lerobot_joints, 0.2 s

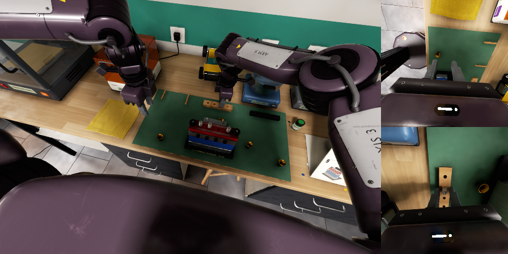R joints 95 -8 -128 45 -64 30 51, 606 -10 805, 0 0 -100, -99 -13 0, 24. L joints 132 55 -126 124 -77 19 64, 400 240 946, 0 0 -100, 100 0 0, 35. Torso joints 664. Base. Camera 122 19 1359, 50 12 -86, 24 -97 0
{"right_j1.pos": 95.0, "right_j2.pos": -7.8, "right_j3.pos": -127.7, "right_j4.pos": 44.7, "right_j5.pos": -63.9, "right_j6.pos": 29.9, "right_j7.pos": 50.7, "right_grip.pos": 21, "left_j1.pos": 132.0, "left_j2.pos": 54.8, "left_j3.pos": -125.6, "left_j4.pos": 124.3, "left_j5.pos": -77.3, "left_j6.pos": 18.5, "left_j7.pos": 64.2, "left_grip.pos": 32, "t1.pos": 664.0, "forward.pos": 0.0, "left.pos": 0.0, "turn_left.pos": 0.0}

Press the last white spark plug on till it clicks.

{"right_j1.pos": 94.9, "right_j2.pos": -7.9, "right_j3.pos": -127.9, "right_j4.pos": 44.5, "right_j5.pos": -63.9, "right_j6.pos": 30.1, "right_j7.pos": 50.6, "right_grip.pos": 0, "left_j1.pos": 132.0, "left_j2.pos": 54.8, "left_j3.pos": -125.6, "left_j4.pos": 124.3, "left_j5.pos": -77.3, "left_j6.pos": 18.5, "left_j7.pos": 64.1, "left_grip.pos": 32, "t1.pos": 664.0, "forward.pos": 0.0, "left.pos": 0.2, "turn_left.pos": 0.0}
